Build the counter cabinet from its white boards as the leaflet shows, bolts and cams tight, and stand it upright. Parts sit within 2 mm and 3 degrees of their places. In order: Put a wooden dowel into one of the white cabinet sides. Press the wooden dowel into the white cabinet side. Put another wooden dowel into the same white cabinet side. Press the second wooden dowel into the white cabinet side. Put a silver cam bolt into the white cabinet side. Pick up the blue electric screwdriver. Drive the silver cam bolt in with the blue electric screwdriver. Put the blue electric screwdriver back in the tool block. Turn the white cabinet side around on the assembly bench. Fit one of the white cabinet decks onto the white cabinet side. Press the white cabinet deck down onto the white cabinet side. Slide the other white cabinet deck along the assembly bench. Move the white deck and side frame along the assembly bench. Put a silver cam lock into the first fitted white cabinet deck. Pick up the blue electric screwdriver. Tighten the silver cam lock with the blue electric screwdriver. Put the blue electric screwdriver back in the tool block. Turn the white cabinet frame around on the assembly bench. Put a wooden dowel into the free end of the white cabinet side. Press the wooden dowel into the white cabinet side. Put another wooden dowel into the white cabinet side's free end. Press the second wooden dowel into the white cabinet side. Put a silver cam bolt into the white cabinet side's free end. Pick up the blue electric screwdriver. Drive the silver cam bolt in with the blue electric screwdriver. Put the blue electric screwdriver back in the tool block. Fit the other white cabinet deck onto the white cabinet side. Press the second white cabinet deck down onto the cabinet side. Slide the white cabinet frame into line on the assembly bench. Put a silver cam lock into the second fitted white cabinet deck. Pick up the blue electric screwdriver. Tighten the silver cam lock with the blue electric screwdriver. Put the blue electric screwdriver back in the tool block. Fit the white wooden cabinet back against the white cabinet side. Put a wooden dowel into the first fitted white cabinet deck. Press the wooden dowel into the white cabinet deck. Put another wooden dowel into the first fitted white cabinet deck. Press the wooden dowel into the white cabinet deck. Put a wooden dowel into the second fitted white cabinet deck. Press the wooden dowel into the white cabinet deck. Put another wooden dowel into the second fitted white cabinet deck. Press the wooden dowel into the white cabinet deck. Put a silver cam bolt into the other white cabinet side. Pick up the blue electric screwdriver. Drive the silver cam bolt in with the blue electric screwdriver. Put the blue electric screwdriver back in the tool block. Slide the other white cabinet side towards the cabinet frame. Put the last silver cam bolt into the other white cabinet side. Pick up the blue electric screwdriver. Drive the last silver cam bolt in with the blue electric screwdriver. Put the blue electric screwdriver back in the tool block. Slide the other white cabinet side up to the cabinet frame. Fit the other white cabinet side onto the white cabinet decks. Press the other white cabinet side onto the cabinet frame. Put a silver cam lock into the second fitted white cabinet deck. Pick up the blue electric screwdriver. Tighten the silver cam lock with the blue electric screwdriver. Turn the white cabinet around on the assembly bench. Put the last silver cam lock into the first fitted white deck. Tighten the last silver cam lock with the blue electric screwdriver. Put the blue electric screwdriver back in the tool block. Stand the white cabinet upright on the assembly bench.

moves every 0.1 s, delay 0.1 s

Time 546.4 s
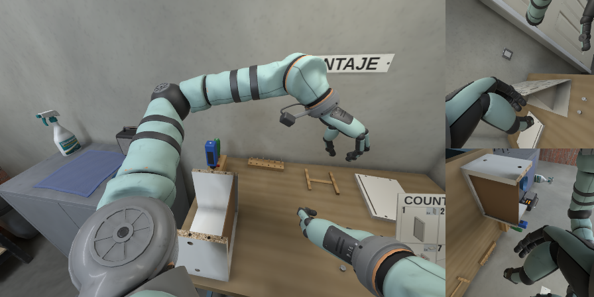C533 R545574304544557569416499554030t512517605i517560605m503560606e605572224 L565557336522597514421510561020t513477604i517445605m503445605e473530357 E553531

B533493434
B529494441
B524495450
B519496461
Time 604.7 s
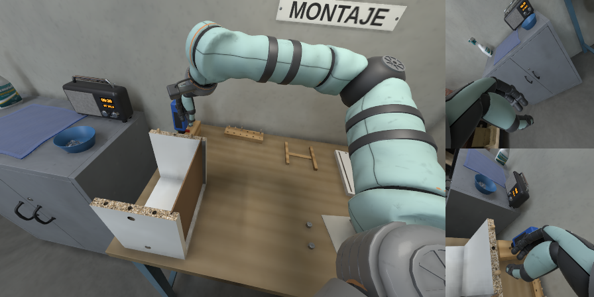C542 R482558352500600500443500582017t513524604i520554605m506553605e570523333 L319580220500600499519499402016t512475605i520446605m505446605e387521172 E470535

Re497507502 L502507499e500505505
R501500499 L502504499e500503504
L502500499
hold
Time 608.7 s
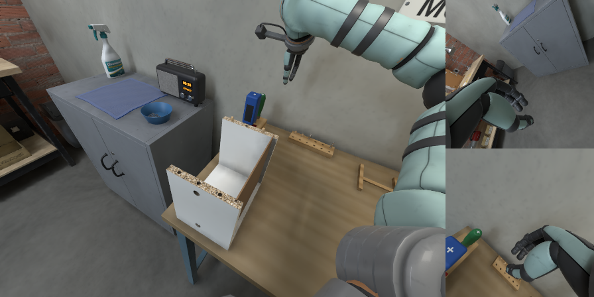C543 R557546387508600505560491579017t513524604i520554605m505554605e595519317 L320579219500600499518499402016t512475605i520446605m505446605e388518172 E470535

R543532520502518499500
R541536519502518499500
R539539518502517498500
R537541517502516499500
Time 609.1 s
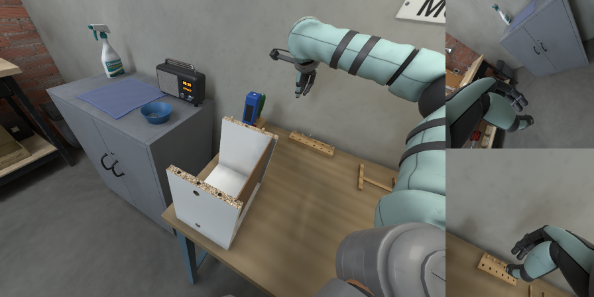C543 R574561395510599505579489560017t513524604i520554605m505554605e596524318 L320579219500600499519499402016t512475605i520446605m505446605e388518172 E470535

R535543515502516499500
R532545514502515499500
R529548513502514499500
R525550511502513499500e486515514
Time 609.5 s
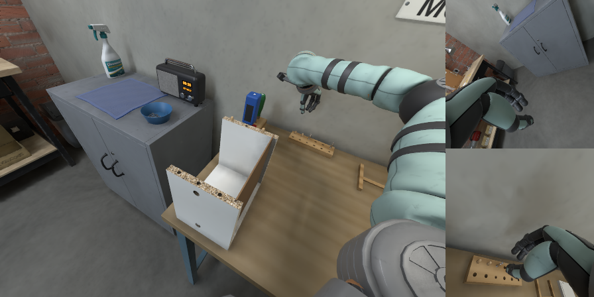C543 R588581402512599504591487540017t513524604i520554605m505554605e593530323 L320579218500600499519499402016t512475605i520446605m505446605e388518172 E470535

R521550508502512499500
R514543505501510500500
R509533502501507500500
R505517500
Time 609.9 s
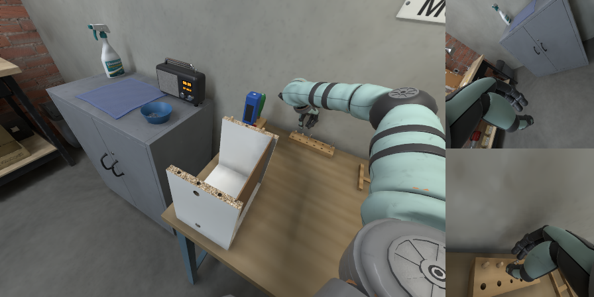C543 R595600404514599503596486525017t513524604i520554605m505554605e588537328 L320579218500600499518499402016t512475605i520446605m505446605e388518172 E470535

R502504499
hold
R500498499500500500500
hold
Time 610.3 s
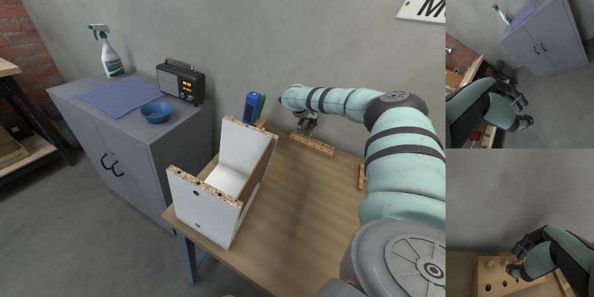C543 R595602404514599503596486525017t513524604i520554605m505554605e588538329 L320579218500600499519499402016t512475605i520446605m505446605e388518172 E470535

R500500500
R501506500
R501511501
R502512501
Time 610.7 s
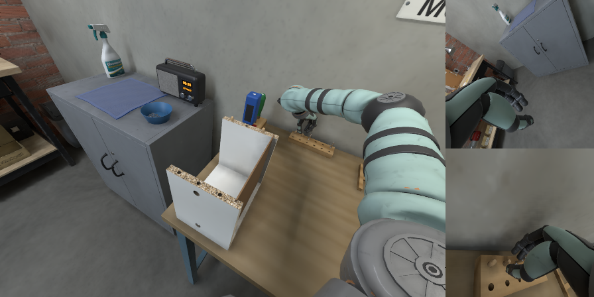C543 R595604405514599503596486525017t513524604i520554605m505554605e587539329 L320579218500600499519499402016t512475605i520446605m505446605e388518172 E470535

R502510500
R502506499
L501498499
hold
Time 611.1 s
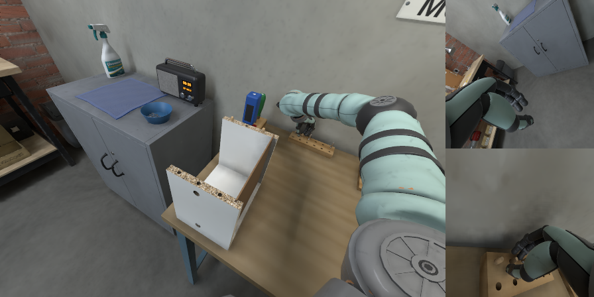C543 R596607405514599503596486525016t513525604i520554605m505554605e586541330 L320579218500600499518499402016t512475605i520446605m505446605e389518172 E470535

hold
Rt499502500i500497500m500498500
Rt500504500i500495500m500496500
Ri500495500
Rt500504500i500495500m500496500
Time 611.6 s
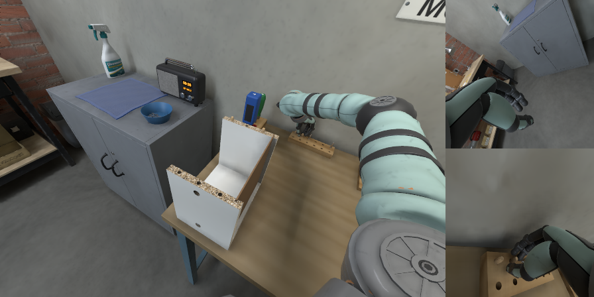C543 R596607405514599503596486525010t513527604i520550605m505551605e586541330 L320579218500600499519499402016t512475605i520446605m505446605e389518172 E470535

Rt500504500m500496500
R501499499t500501500i500499500m500499500
Rt500504499i499497499m500498500
Rt500504499
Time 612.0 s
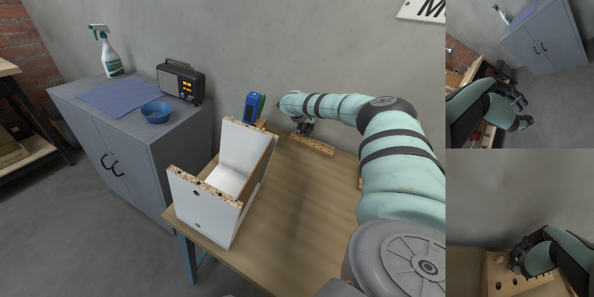C543 R596608405514599503596486525005t513530604i520547605m506548605e586541330 L320579218500600499519499402016t512475605i520446605m505446605e388518172 E470535

Rm500498499
hold
hold
Ri500498500m500499500
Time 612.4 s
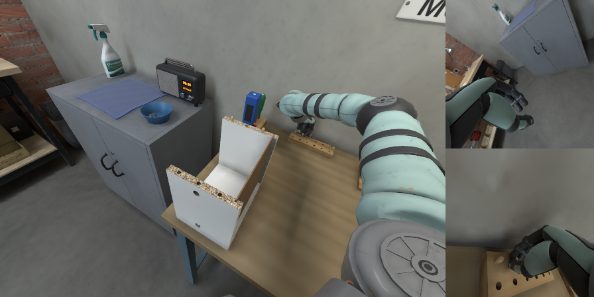C543 R596608405514599503596486525002t513532604i520546605m506547604e586541330 L320579218500600499519499402016t512475605i520446605m505446605e388518172 E470535

hold
R500495499
R500490499i500498499
R501485499t500503499
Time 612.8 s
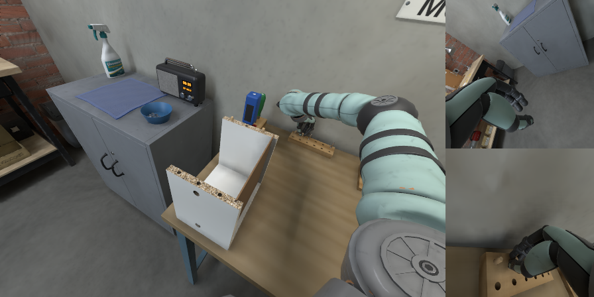C543 R595606405514599503596486525002t513532604i520545605m506547605e587540329 L320579218500600499519499402016t512475605i520446605m505446605e388518172 E470535

R500481498500499500500m500498499
R496473495500491501500
R491466490500482500500
R483461483501476500500t500503499
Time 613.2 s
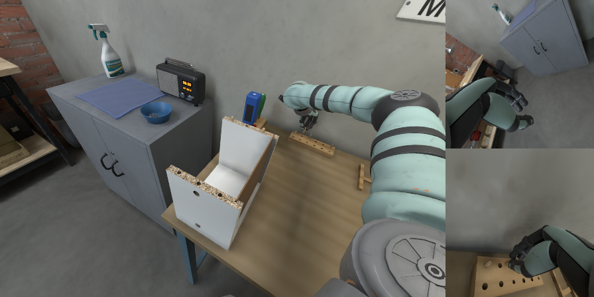C543 R593595403513599505592486538001t513532604i520545605m506547605e593534324 L320579218500600499518499402016t512475605i520446605m505446605e388518172 E470535

R476459477501472501500
R471459472500471501500
R467459469500471500500
R464461468500471500500
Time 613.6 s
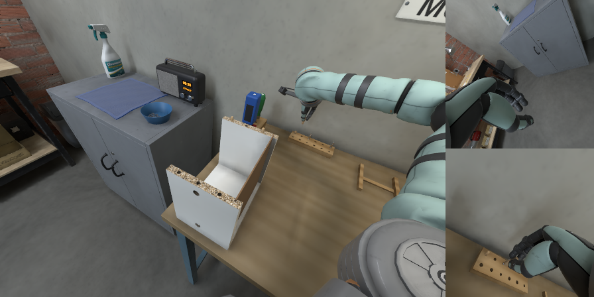C543 R581577392509599512567485572001t513532604i520545605m506547605e606527310 L320579219500600499519499402016t512475605i520446605m505446605e388518172 E470535

R463463467499472501500
R463464466499472501500
R462465465500471501500
R461467465500471501500
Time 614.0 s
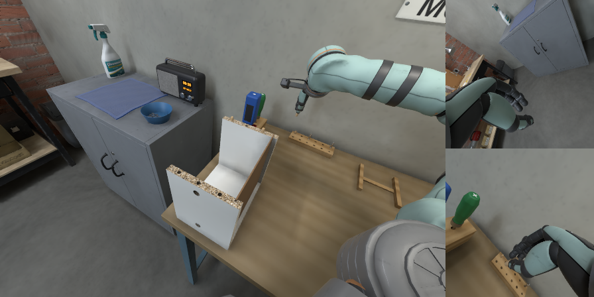C543 R564562378503599515531484594001t513532604i520545605m506547605e612525300 L320579219500600499519499402016t512475605i520446605m505446605e388518172 E470535

R461469465499472500500
R460470464499472500500
R460471464500471501500
R459472463500471502500
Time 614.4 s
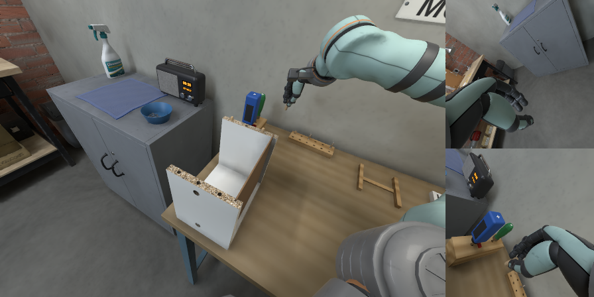C543 R546549362497599516490484598001t513532604i520545605m506547605e614524296 L320579219500600499519499402016t512475605i520446605m505446605e388518172 E470535

R459474463499471501500
R458476463499470501500
R457477462500469501500
R457480462500469501500
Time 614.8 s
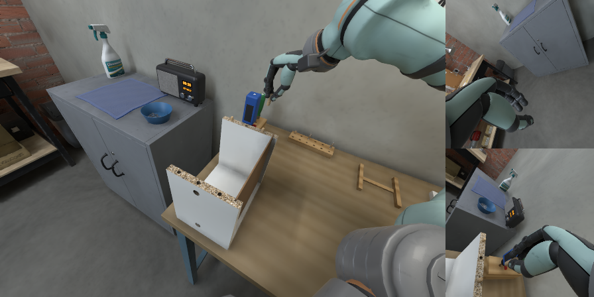C543 R527539346490599514448483584001t513532604i520545605m506547605e612523300 L320579219500600499519499402016t512475605i520446605m505446605e388518172 E470535

R458483463499470501500
R459486464499470501500e483490518
R459490464499469501500e481487517
R460494465500469501500
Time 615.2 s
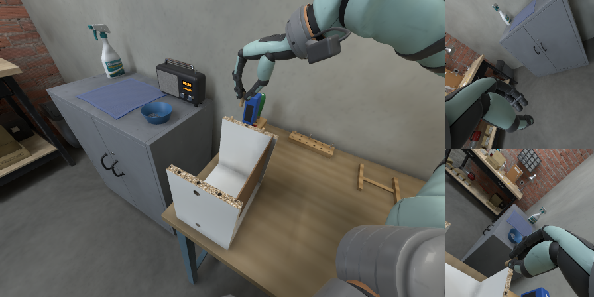C543 R509533330485599508417483553001t513532604i520545605m506547605e605518307 L320579219500600499519499402016t512475605i520446605m505446605e388518172 E470535

R462498466500470501500
R464504468499470501500
R466512470499469501500
R470522474500469501500
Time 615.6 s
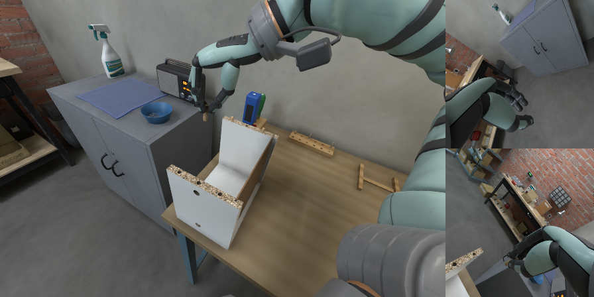C543 R493536316483599502402483511001t513532604i520545605m506547605e594515316 L320579219500600499519499402016t512475605i520446605m505446605e388518172 E470535

R475531479500472501500
R484533486499478501500t501503499
R493529493499485501500
R499517497500492501500
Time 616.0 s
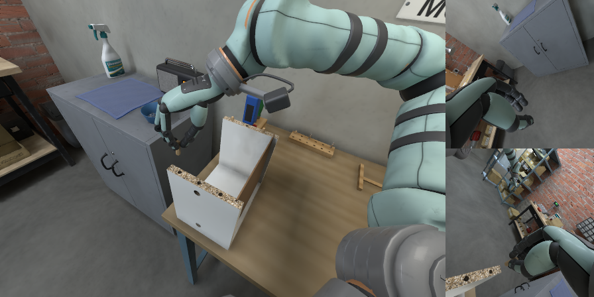C543 R485549310483598496404483478001t513532604i520545605m506547605e587519323 L320579219500600499519499402016t512475605i520446605m505446605e389518172 E470535

R502505498500497500500
hold
hold
hold
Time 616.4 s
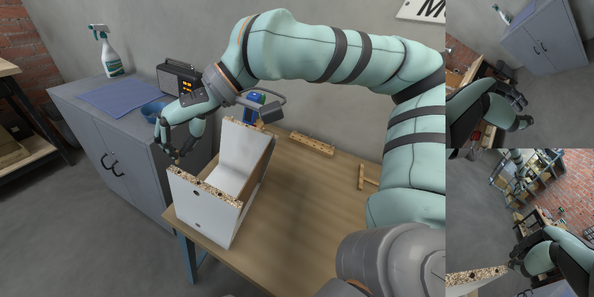C543 R485551309483598496405483475001t514532604i520545605m506547605e587520324 L320579219500600499519499402016t512475605i520446605m505446605e388518172 E470535

hold
R501505501
R501511502
R502510501
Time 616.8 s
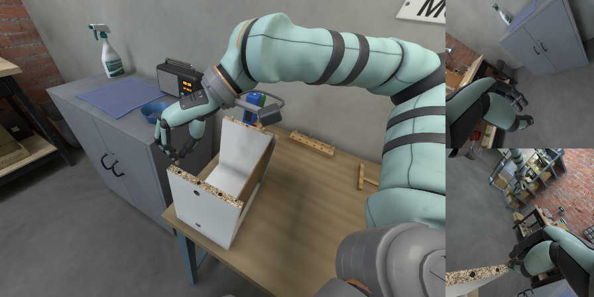C543 R485554310483598496405483475001t514532604i520545605m506547605e587521324 L320579219500600499519499402016t512475605i520446605m505446605e389518172 E470535

R502507500
R502506499
R501505499
R501502500
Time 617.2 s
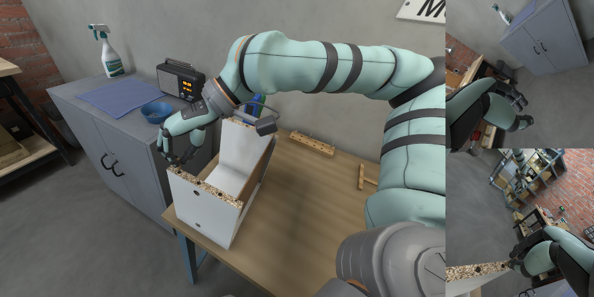C543 R485557310483598496405483475001t514532604i520545605m506547605e587522325 L320579219500600499519499402016t512475605i520446605m505446605e389518172 E470535

R502500500
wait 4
R501498499
hold
hold
R502499499
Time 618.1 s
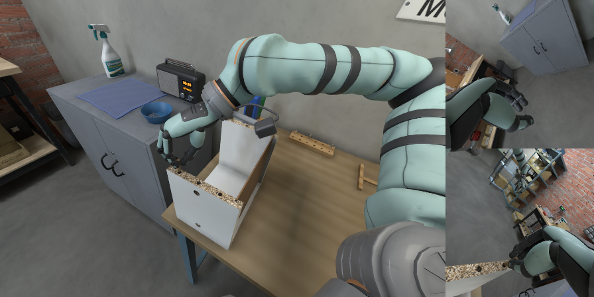C543 R485557310483598496405483475001t514532604i520545605m506547605e587522325 L320579219500600499519499402016t512475605i520446605m505446605e389518172 E470535

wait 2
R502499499
R502500499
R502501500
R502502500
hold
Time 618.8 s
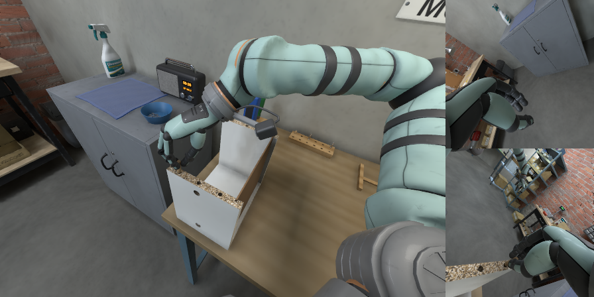C543 R485558310483598496405483475001t514532604i520545605m506547605e587522325 L320579219500600499519499402016t512475605i520446605m505446605e389518172 E470535

R502501499
R501501499
R501501500
R502500500
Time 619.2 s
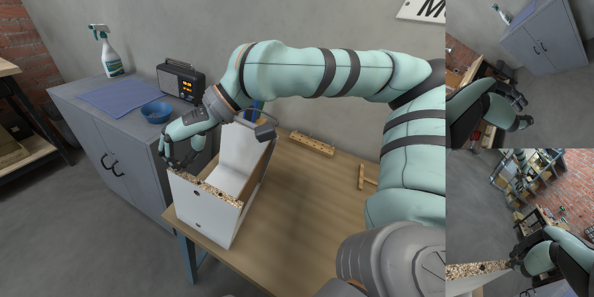C543 R485559310483598496405483475000t514533604i520545605m506547605e587522325 L320579219500600499519499402016t512475605i520446605m505446605e389518172 E470535

hold
hold
hold
Rt500501500
Ri500499500m500499500
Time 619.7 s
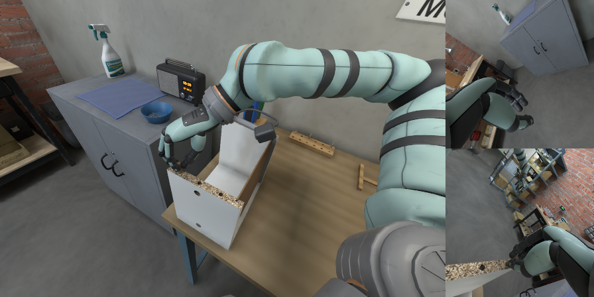C543 R485559310483598496405483475000t514533603i520545605m506547605e587522325 L320579219500600499519499402016t512475605i520446605m505446605e389518172 E470535

Rt500499500i500501500m500501500
Rt500499500i500502500m500502500
Rt500498500i500502500m500502500
Rt500497500i500503500m500503500
Rt500496500i500504500m500504500
Rt500498500i500504500
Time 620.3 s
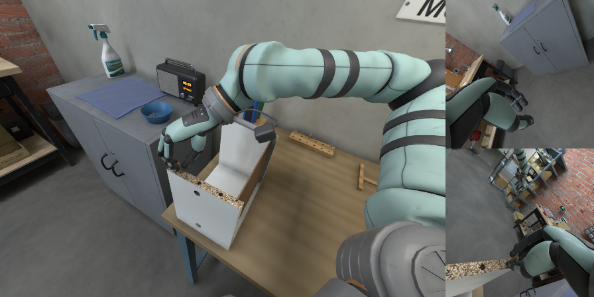C543 R485559310483598496405483475006t514530604i520548605m506550605e587523325 L320579219500600499519499402016t512475605i520446605m505446605e389518172 E470535

hold
Rt500498500i500503500
R501498500t499497500i500503500m500501500
R501493499t499497501
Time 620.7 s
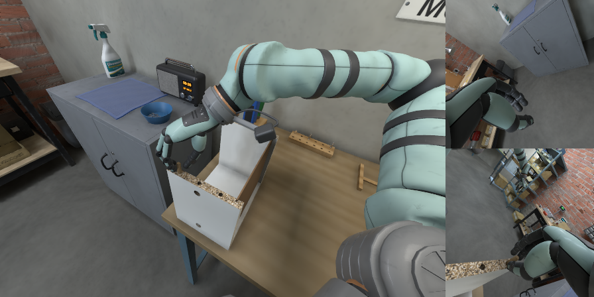C543 R485559310483598496405483475012t513528604i520552605m506553605e587522325 L320579219500600499519499402016t512475605i520446605m505446605e389518172 E470535

R501487499
R499487499500500498500
R496490498501500495500t500499500e487489503
R491495497503500490500
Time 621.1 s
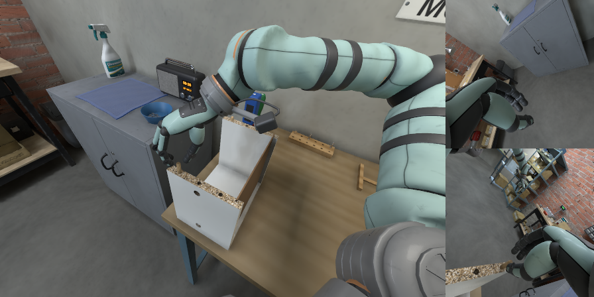C543 R484555310487599496404486475015t513526605i520554605m506553605e584520325 L320579219500600499519499402016t512475605i520446605m505446605e388518172 E470535

R487498496504500487500
R491500497503500491500
R498499499501500497500
hold
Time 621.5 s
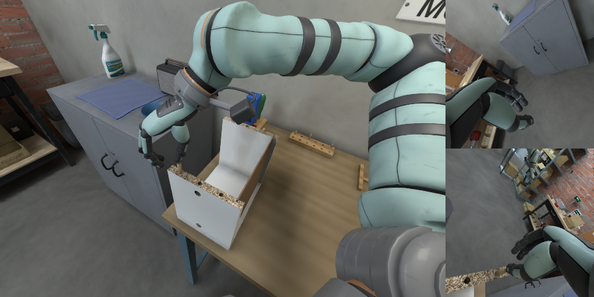C543 R481555309500600500403500475016t513525604i520554605m506553605e576515328 L320580219500600499519499402016t512475605i520446605m505446605e389518172 E470535

hold
hold
hold
R500500499
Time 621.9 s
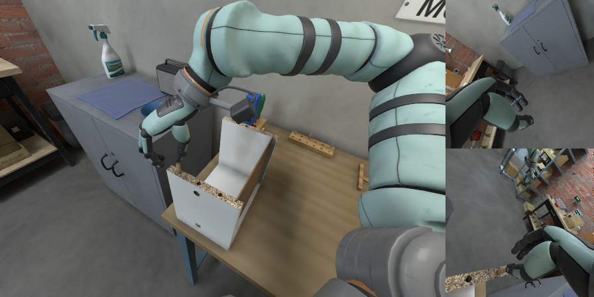C543 R481555309500600500403500475016t513525604i520554605m506553605e575516328 L320579219500600499519499402016t512475605i520446605m505446605e388518172 E470535

R501501499
R502503499
R502504499
R502505499
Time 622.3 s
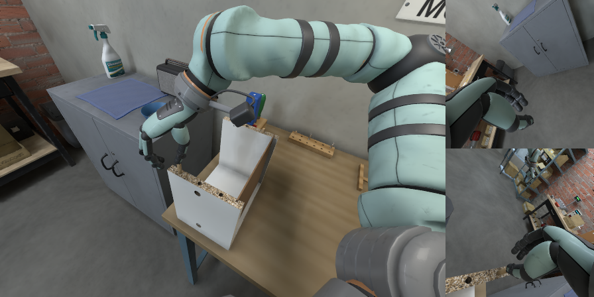C543 R481556309500600500403500475016t512525604i520554605m506553605e575516328 L320579219500600499519499402016t512475605i520446605m505446605e389518172 E470535

R502506499
R501507500
R501508500t501499501
R501509500
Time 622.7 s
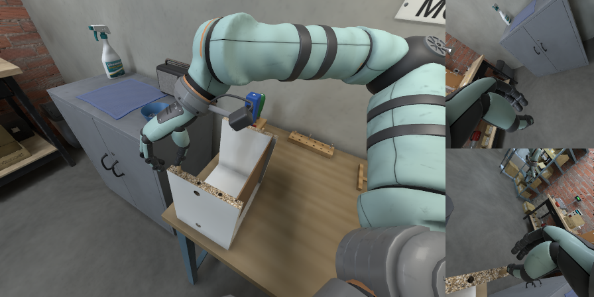C543 R480558309500600500403500475016t512525604i520554605m506553605e575517329 L320580219500600499519499402016t512475605i520446605m505446605e388519173 E470535

R501511500
R501512500t502499501
R501512501
R501511501
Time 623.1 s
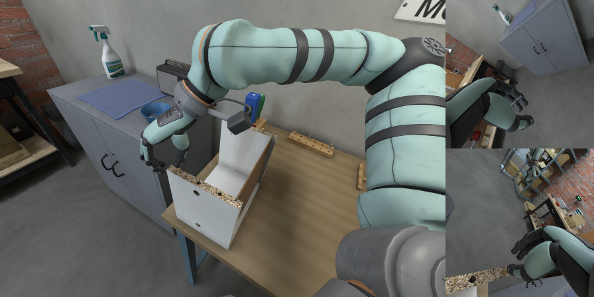C543 R480559309500600500403500475015t511526604i520554605m506553605e574517329 L320580219500600499519499402016t512475605i520446605m505446605e388519173 E470535

Rt503498501
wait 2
Rt504498501
R501511501
R501512501
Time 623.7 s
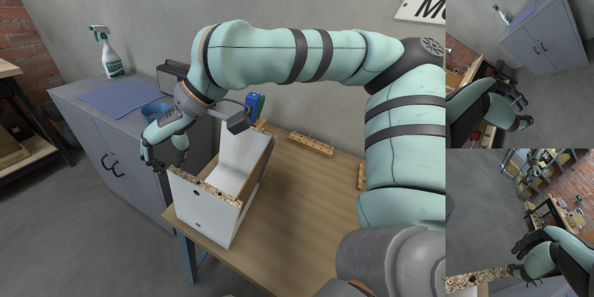C543 R480559309500600500403501475016t512526604i520554605m506553605e574517329 L320580219500600499519499402016t512475605i520446605m505446605e388519173 E470535

R502513501
R502514501t504498502
R502514501
R502515501t504497502
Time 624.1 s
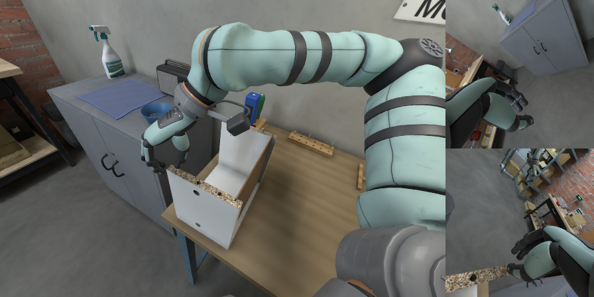C543 R480560309500600501403501475015t512526604i520554605m506553605e574518330 L320580219500600499519499402016t512475605i520446605m505446605e388519173 E470535

R501516501t504496502
R501517501
Rt504495502
hold
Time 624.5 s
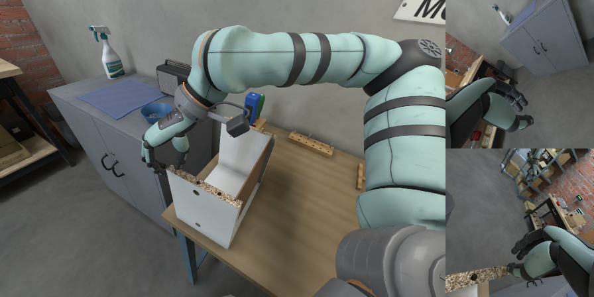C543 R480560310500600501403501475014t512527604i520554605m506553605e574518330 L320580219500600499519499402016t512475605i520446605m505446605e388519173 E470535

Rt504494502
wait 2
R502514502t504494502
R501505501
R501495500t504493502
R501485499
